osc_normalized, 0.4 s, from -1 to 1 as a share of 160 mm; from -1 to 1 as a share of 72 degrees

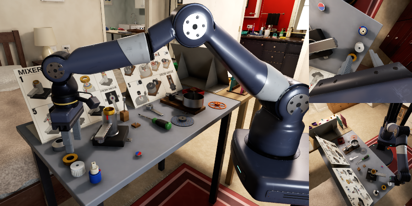R 673 137 919, -1 0 -100, -11 99 0, 55. Base. Camera 384 623 1271, 10 -91 -40, -99 -11 1

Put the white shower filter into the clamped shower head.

[-0.004, 0.001, -0.282, 0.000, 0.000, 0.000, 0.01, 0.000, 0.000, 0.000]
